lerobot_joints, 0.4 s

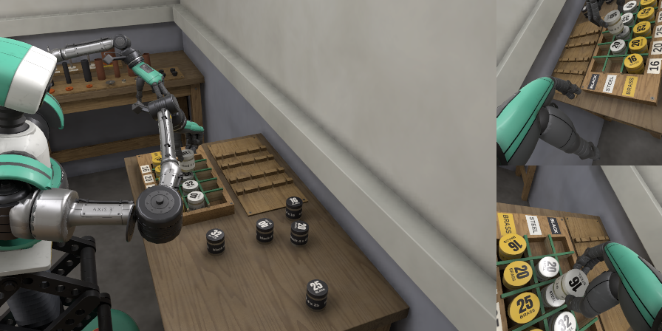R joints 90 20 -70 104 64 -78 35, 474 92 993, -1 -1 -100, 70 71 -1, 39, tips 15 19 124, 24 74 125, 6 74 125, -10 43 56, -22 41 51. L joints 51 103 -30 108 124 -68 -36, 426 392 1040, -2 0 -100, -71 70 1, 93, tips 15 7 124, 24 -101 126, 7 -101 125, -10 -40 66, -21 -39 60. Torso joints 211. Base. Camera 280 -1004 1642, 29 80 -54, 94 -34 -1
{"right_j1.pos": 89.8, "right_j2.pos": 20.1, "right_j3.pos": -69.8, "right_j4.pos": 104.0, "right_j5.pos": 64.3, "right_j6.pos": -78.5, "right_j7.pos": 34.6, "right_grip.pos": 41, "right_thumb_x.pos": 15.3, "right_thumb_y.pos": 19.3, "right_thumb_z.pos": 124.2, "right_index_x.pos": 24.1, "right_index_y.pos": 73.7, "right_index_z.pos": 125.0, "right_middle_x.pos": 6.2, "right_middle_y.pos": 73.6, "right_middle_z.pos": 124.8, "right_ring_x.pos": -9.8, "right_ring_y.pos": 42.8, "right_ring_z.pos": 55.7, "right_little_x.pos": -21.9, "right_little_y.pos": 41.4, "right_little_z.pos": 50.7, "left_j1.pos": 51.1, "left_j2.pos": 103.2, "left_j3.pos": -30.2, "left_j4.pos": 107.8, "left_j5.pos": 124.3, "left_j6.pos": -68.4, "left_j7.pos": -35.8, "left_grip.pos": 97, "left_thumb_x.pos": 14.8, "left_thumb_y.pos": 7.3, "left_thumb_z.pos": 124.3, "left_index_x.pos": 24.1, "left_index_y.pos": -101.2, "left_index_z.pos": 125.6, "left_middle_x.pos": 6.5, "left_middle_y.pos": -100.8, "left_middle_z.pos": 125.5, "left_ring_x.pos": -9.7, "left_ring_y.pos": -40.2, "left_ring_z.pos": 66.0, "left_little_x.pos": -21.4, "left_little_y.pos": -38.7, "left_little_z.pos": 59.6, "t1.pos": 210.9, "forward.pos": 0.0, "left.pos": 0.0, "turn_left.pos": 0.0}

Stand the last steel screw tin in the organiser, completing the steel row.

{"right_j1.pos": 92.2, "right_j2.pos": 4.3, "right_j3.pos": -73.4, "right_j4.pos": 91.5, "right_j5.pos": 60.1, "right_j6.pos": -77.3, "right_j7.pos": 38.8, "right_grip.pos": 26, "right_thumb_x.pos": 16.2, "right_thumb_y.pos": 38.9, "right_thumb_z.pos": 120.1, "right_index_x.pos": 22.7, "right_index_y.pos": 63.3, "right_index_z.pos": 123.0, "right_middle_x.pos": 6.1, "right_middle_y.pos": 64.0, "right_middle_z.pos": 122.0, "right_ring_x.pos": -9.8, "right_ring_y.pos": 43.4, "right_ring_z.pos": 55.5, "right_little_x.pos": -21.6, "right_little_y.pos": 41.4, "right_little_z.pos": 50.7, "left_j1.pos": 51.1, "left_j2.pos": 103.2, "left_j3.pos": -30.2, "left_j4.pos": 107.8, "left_j5.pos": 124.3, "left_j6.pos": -68.4, "left_j7.pos": -35.8, "left_grip.pos": 97, "left_thumb_x.pos": 14.9, "left_thumb_y.pos": 7.4, "left_thumb_z.pos": 123.9, "left_index_x.pos": 24.1, "left_index_y.pos": -101.1, "left_index_z.pos": 125.6, "left_middle_x.pos": 6.4, "left_middle_y.pos": -101.3, "left_middle_z.pos": 124.8, "left_ring_x.pos": -9.7, "left_ring_y.pos": -40.3, "left_ring_z.pos": 65.7, "left_little_x.pos": -21.2, "left_little_y.pos": -38.6, "left_little_z.pos": 59.7, "t1.pos": 211.0, "forward.pos": 0.0, "left.pos": -0.1, "turn_left.pos": 0.0}
